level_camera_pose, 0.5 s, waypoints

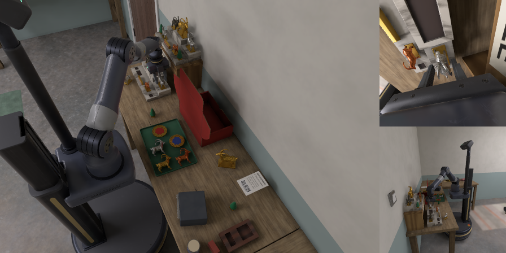R -142 1057 1144, 12 98 -13, 90 -5 44, 44. Base. Camera 1147, 1 79 61, 100 -2 0
R465764536512598487590495544044 B500500500

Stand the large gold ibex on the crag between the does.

R464749535512598487590495544052
